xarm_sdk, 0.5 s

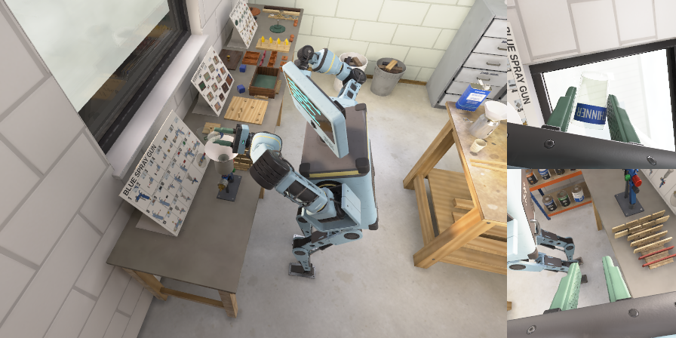R 262 -410 1165, 9 73 -67, 99 -11 1, 30. L 528 94 1295, 94 23 24, -13 -41 90, 40. Base. Camera 228 811 2079, 12 -59 -79, -98 -21 1
right.set_servo_cartesian([262.0, -409.7, 1165.3, 179.3, -47.6, 84.0])
right.set_gripper_position(231)
left.set_servo_cartesian([527.8, 94.0, 1294.9, 75.0, -20.6, 109.2])
left.set_gripper_position(307)
base.move(0.0, 0.0, 0.0)

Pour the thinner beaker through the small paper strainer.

left.set_servo_cartesian([528.5, 96.7, 1291.3, 78.4, -16.2, 108.1])
left.set_gripper_position(262)
